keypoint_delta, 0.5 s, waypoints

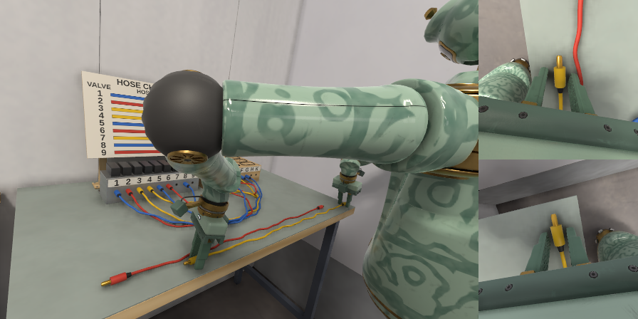R 545 364 997, 20 96 19, 66 1 -75, 26. L -47 365 482, -15 99 -7, -43 0 90, 31. Base. Camera 378, 3 23 97, 99 -15 0

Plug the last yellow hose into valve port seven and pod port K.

R500501500516501481486501516 L500501500511500477489500523 B500500500
